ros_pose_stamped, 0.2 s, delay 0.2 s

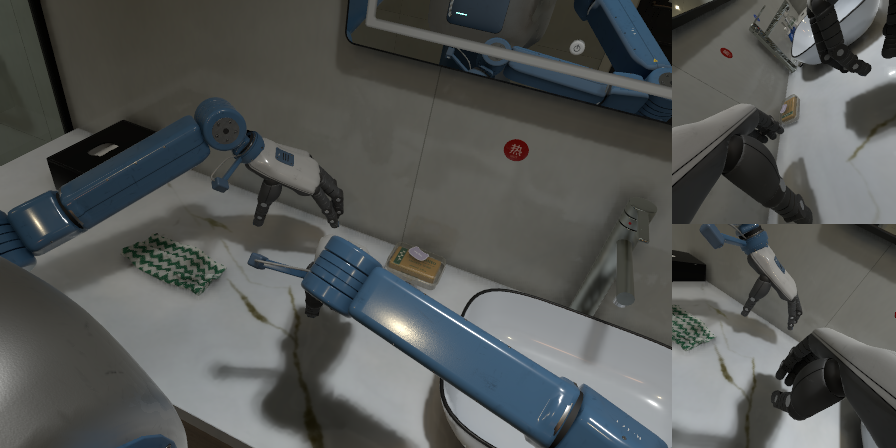R 624 -33 138, 8 20 -98, 98 17 12, 21, tips 21 46 177, 30 88 178, 5 87 178, -18 88 173, -39 91 155. L 813 112 133, 22 1 -98, -46 89 -9, 136, tips 21 15 175, 30 -148 177, 5 -149 178, -18 -150 173, -39 -143 148. Camera 51 -279 811, 73 29 -62, 43 -90 9
right_pose: {position: {x: 0.6241, y: -0.0331, z: 0.1384}, orientation: {x: -0.635, y: -0.765, z: -0.103, w: 0.033}}
right_gripper: {position: 0.0206}
right_thumb: {thumb_x: 0.0211, thumb_y: 0.0456, thumb_z: 0.1765}
right_index: {index_x: 0.0301, index_y: 0.0876, index_z: 0.1776}
right_middle: {middle_x: 0.0055, middle_y: 0.0874, middle_z: 0.1781}
right_ring: {ring_x: -0.0176, ring_y: 0.0876, ring_z: 0.1727}
right_little: {little_x: -0.0394, little_y: 0.0907, little_z: 0.1548}
left_pose: {position: {x: 0.8131, y: 0.1125, z: 0.1333}, orientation: {x: -0.239, y: 0.965, z: -0.020, w: 0.109}}
left_gripper: {position: 0.1363}
left_thumb: {thumb_x: 0.0210, thumb_y: 0.0152, thumb_z: 0.1753}
left_index: {index_x: 0.0302, index_y: -0.1484, index_z: 0.1767}
left_middle: {middle_x: 0.0054, middle_y: -0.1488, middle_z: 0.1783}
left_ring: {ring_x: -0.0181, ring_y: -0.1501, ring_z: 0.1729}
left_little: {little_x: -0.0389, little_y: -0.1430, little_z: 0.1480}

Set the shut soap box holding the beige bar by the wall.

right_pose: {position: {x: 0.6042, y: -0.0628, z: 0.1503}, orientation: {x: -0.695, y: -0.716, z: -0.053, w: 0.047}}
right_gripper: {position: 0.0204}
right_thumb: {thumb_x: 0.0210, thumb_y: 0.0457, thumb_z: 0.1764}
right_index: {index_x: 0.0301, index_y: 0.0881, index_z: 0.1777}
right_little: {little_x: -0.0394, little_y: 0.0902, little_z: 0.1553}
left_pose: {position: {x: 0.8484, y: 0.0225, z: 0.1279}, orientation: {x: -0.147, y: 0.982, z: -0.015, w: 0.114}}
left_thumb: {thumb_x: 0.0210, thumb_y: 0.0150, thumb_z: 0.1756}
left_index: {index_x: 0.0302, index_y: -0.1486, index_z: 0.1766}
left_middle: {middle_x: 0.0055, middle_y: -0.1482, middle_z: 0.1782}
left_ring: {ring_x: -0.0180, ring_y: -0.1502, ring_z: 0.1729}
left_little: {little_x: -0.0399, little_y: -0.1471, little_z: 0.1455}
